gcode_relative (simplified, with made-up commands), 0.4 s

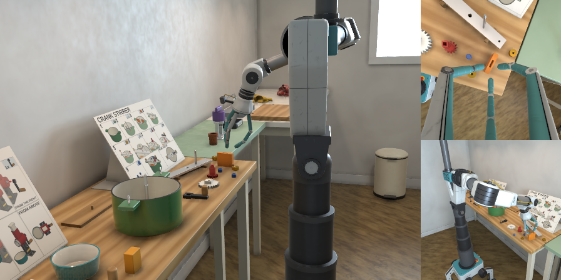R 326 -545 95, 34 -8 -94, -25 -97 -1, 37, tips 0 -25 199, 22 13 199, -22 12 199. Base. Camera -14 1135 542, 24 -94 -24, -97 -23 -4

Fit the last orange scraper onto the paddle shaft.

G91 G1 X4.9 Y-1.4 Z-11.2 A-0.1 B0.2 C0.3 S37.3
